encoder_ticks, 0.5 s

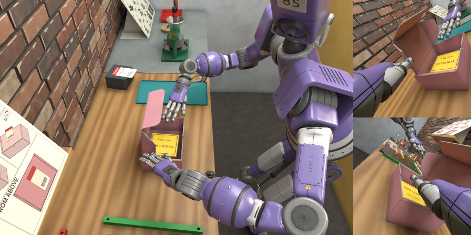R joints 34 43 -20 102 87 -60 -57, 441 -148 841, 10 28 -96, 33 90 30, 28, tips 56 104 75, 26 141 100, 5 153 102, -17 145 98. L joints 41 68 -36 109 90 -31 -33, 474 227 891, 22 -21 -95, -64 71 -30, 28, tips 55 -104 74, 28 -141 100, 4 -153 102, -18 -145 97. Torso joints 452. Base. Camera 395 828 1752, 4 -73 -69, -100 -4 -1
2435,2533,1819,3211,3032,1364,1402,28,56,104,75,26,141,100,5,153,102,-17,145,98,2515,2824,1639,3293,3068,1701,1675,28,55,-104,74,28,-141,100,4,-153,102,-18,-145,97,452,0,0,2048

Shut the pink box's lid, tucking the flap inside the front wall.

2425,2667,1932,3197,3118,1317,1424,28,56,104,75,27,144,96,4,153,103,-18,144,98,2763,2625,1616,2985,3187,1374,1398,28,55,-104,74,27,-143,97,4,-153,102,-18,-144,97,452,0,0,2048
